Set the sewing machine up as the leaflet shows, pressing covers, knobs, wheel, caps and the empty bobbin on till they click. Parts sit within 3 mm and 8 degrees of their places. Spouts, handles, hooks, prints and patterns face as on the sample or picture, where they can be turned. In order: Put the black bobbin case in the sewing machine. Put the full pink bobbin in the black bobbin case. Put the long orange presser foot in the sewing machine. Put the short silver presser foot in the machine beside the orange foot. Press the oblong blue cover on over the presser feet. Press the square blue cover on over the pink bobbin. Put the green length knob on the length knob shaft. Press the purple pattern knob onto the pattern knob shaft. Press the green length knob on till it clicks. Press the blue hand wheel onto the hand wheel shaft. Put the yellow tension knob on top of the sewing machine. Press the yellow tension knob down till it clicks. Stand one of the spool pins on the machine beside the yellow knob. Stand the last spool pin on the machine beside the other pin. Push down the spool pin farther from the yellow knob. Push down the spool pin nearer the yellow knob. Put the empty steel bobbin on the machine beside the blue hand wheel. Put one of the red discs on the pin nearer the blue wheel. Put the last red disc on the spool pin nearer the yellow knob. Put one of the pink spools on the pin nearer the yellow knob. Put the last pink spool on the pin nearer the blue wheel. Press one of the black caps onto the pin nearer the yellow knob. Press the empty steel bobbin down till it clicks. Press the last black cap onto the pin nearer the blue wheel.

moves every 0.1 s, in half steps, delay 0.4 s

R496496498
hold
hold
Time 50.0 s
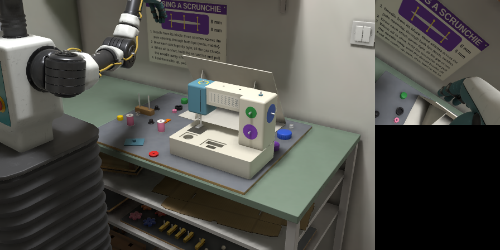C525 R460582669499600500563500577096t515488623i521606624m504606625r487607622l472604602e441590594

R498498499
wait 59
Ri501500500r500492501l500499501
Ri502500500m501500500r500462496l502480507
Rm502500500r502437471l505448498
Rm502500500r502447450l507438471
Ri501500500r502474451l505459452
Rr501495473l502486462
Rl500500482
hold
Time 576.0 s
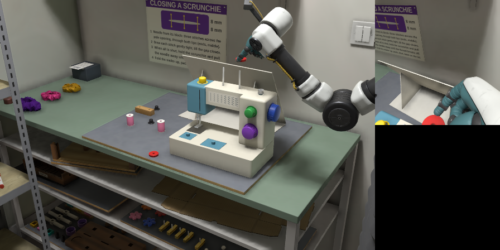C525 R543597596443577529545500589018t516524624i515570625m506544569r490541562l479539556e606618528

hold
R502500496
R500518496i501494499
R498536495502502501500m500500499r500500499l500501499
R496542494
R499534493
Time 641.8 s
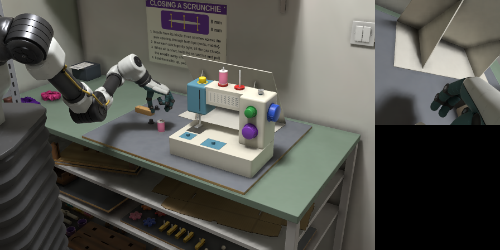C525 R469662643500600501594500533040t515519624i524575625m506574625r490540566l479539560e419624559

hold
hold
hold
hold
hold
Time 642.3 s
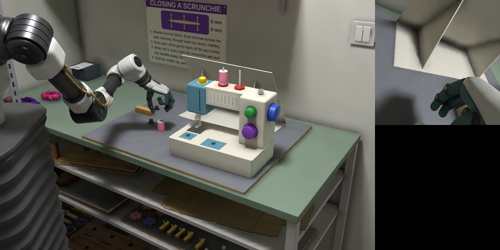C525 R469662643500600501594500533040t515519624i524575625m506574625r490540566l479539560e419624559

hold
R499512497
R499526497
R500542496
R500544496
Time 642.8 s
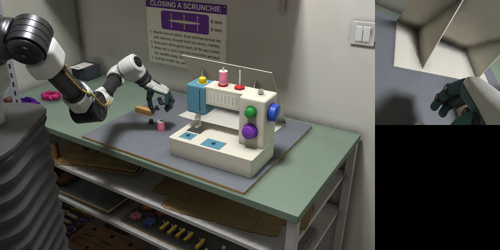C525 R469662643500600501594500533040t515519624i524575625m506574625r490540566l479539560e419624559

R500540496
R497530496500500500500
R496524498
R496522498
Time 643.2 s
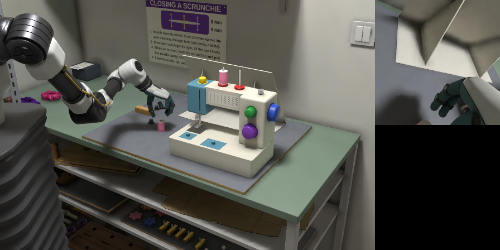C525 R469668643500600501594500533040t515519624i524575625m506574625r490540566l479539560e419624558

R498512499
hold
hold
Rt500505500i500496500m501495500
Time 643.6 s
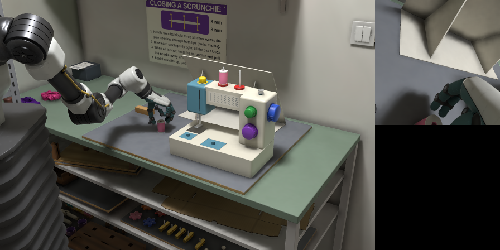C525 R469675643500600500594500533040t515519624i524575625m506574625r490540566l479539560e419624558

hold
Rt500505500i500496500m500495500
Rt500504500i500496500m500495500
Rt500504500i500496500m500495500
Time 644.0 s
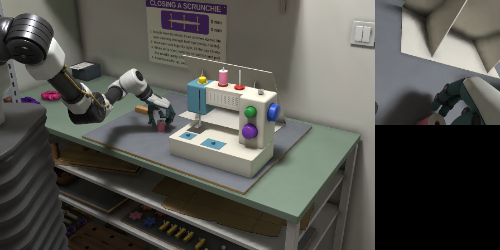C525 R469676643500600500594500533040t515519624i524574625m506574625r490540566l479539560e418624558

Rt500504500i500496500m500495500
Rt500499500i500496500m499500500
Ri500496500m500501500
Ri500496501
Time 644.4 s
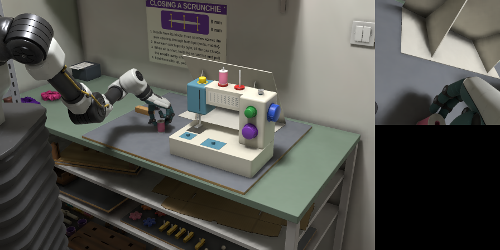C525 R469676643500600500594500533026t515526624i524568625m506566625r490540566l479539560e418624558

Ri500496500
Rt500504499i499500499m500498499
Rt501509499i499499499m500496499r500500498l500500498
R499494497r500500497l501500497
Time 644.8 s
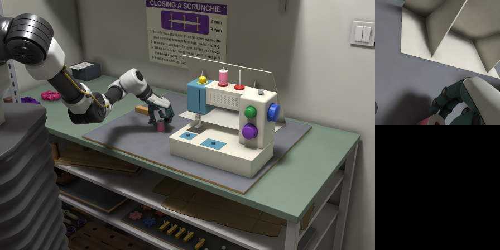C525 R469676643500600500594500533026t515524624i524564625m506566626r490540566l479539560e418624558

R499482497i500497499
R499466497t500507498i499495498m500496498r500500497l501501497
R498452499t500508498m499495498r500500497
R496448498t500509498i499495499l500500498
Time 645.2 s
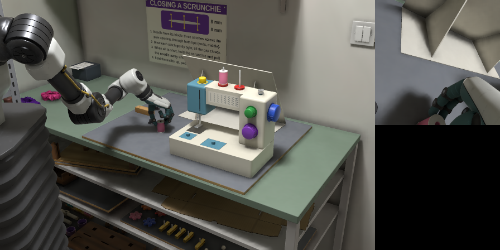C525 R469676643500600500594500533023t515526624i524564625m506565625r490540565l478539559e418624558

R496444498t501511497i500495499m500495498r500500497l500500498
R498446499l500500498
R499460497r500501497l500501498
Ri499494499m500494499l500501498
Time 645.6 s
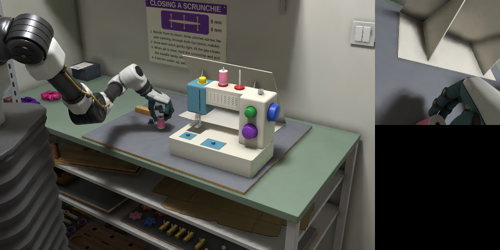C525 R470670643500600501594500533022t515527624i523563625m506565625r490540561l479540555e419624558

Rm499494498
Rt501511498r499501498l500501499
Rt501512497l500501499
R504486502m500494498r499501499
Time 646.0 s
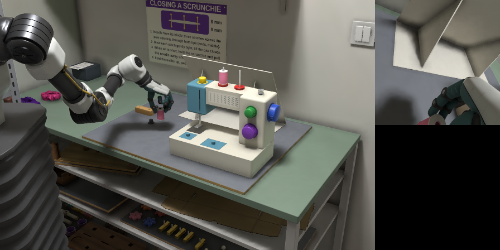C525 R470662643500600500594500533022t515527624i524563625m507565625r491541558l479540553e420624558

R517470506503502499500t501513497r500502499
R536448508505504498500i499494498
R554428508506506496500m500493498
R568410505508508497500
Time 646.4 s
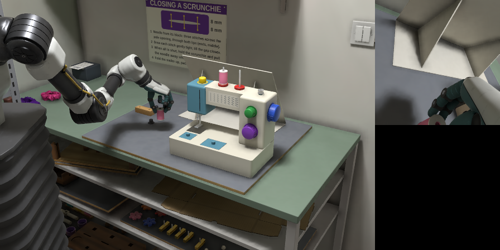C525 R470662643500600500594500533021t515527624i524563625m506564625r490542556l478542551e420624558

R574402502508508497500t501514496m500493497
R577402496508508497500
R578404490507510494500
R576404483507510494500
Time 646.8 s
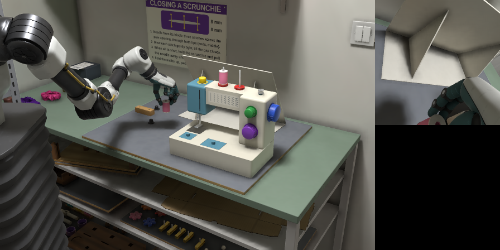C525 R477653645501600503595498530021t515527624i524563625m506564625r490543556l478542551e424621560

R575406476504510495500
R578406470504510495500
R577410463504512497500
R578414457504512497500
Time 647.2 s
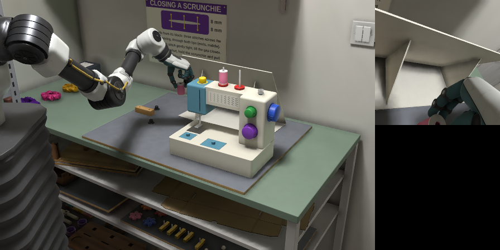C525 R492635644504600508597494524021t515527624i524563625m506564625r490543556l478542551e433614563

R575416449501512498500
R574418442501512498500
R572422436500512500500
R571428429498514499500
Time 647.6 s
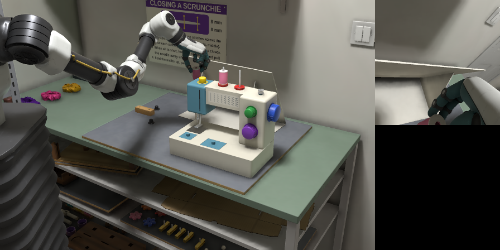C525 R508618638507599511598492517021t515527624i524563625m506564625r490543556l478542551e443606564

R570432422497514501500
R566438416495516502500
R563442408494516504500
R556450405492516507500
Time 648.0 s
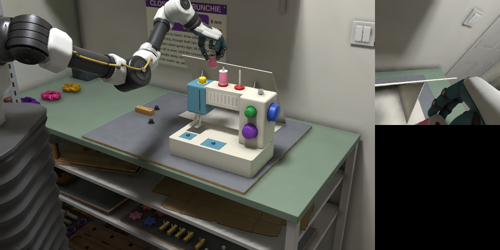C525 R522604628508599510599491510021t515527624i524563625m506564625r490543556l478542551e454598561

R551456400489516508500
R540468410489514508500
R529476428490510507500
R516486452495506506500
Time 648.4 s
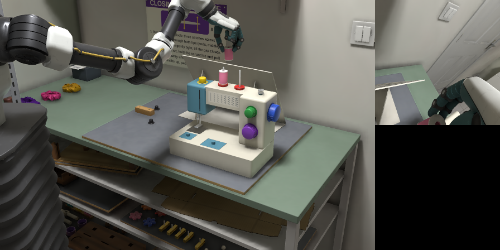C525 R535593612507600506600493500021t515527624i524563625m506564625r490543556l478542551e463590556

hold
R497496492500502500500
hold
hold
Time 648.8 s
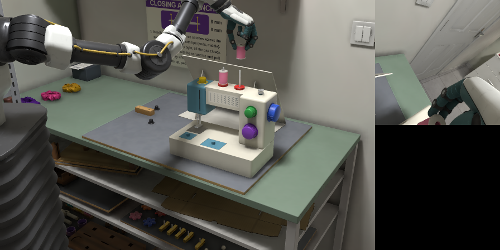C525 R543588596502600500600498492021t515527624i524563625m506564625r490543556l478542551e470584549

hold
hold
hold
hold
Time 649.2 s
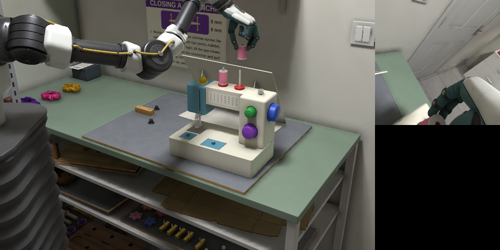C525 R543588594501600500600499491021t515527624i524563625m506564625r490543556l478542551e471583547

hold
hold
hold
R496510500
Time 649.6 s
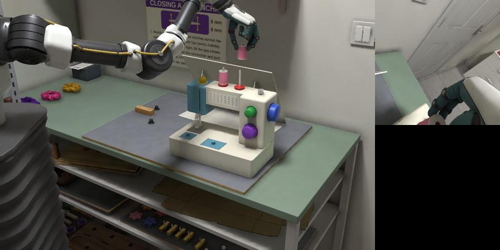C525 R543588594501600500600499491021t515527624i524563625m506564625r490543556l478542551e471583547

R493526501498500499500
R492540503
R492544503
R492536503
R496526500501500498500
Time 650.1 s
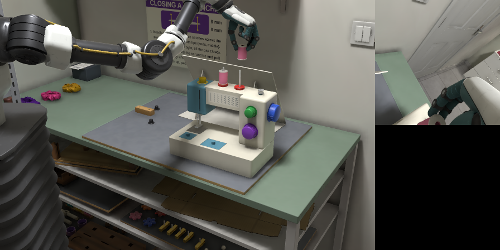C525 R543589595501600500600499491021t515527624i524563625m506564625r490543556l478542551e471584547

R496514498
R496512498
hold
R496502498
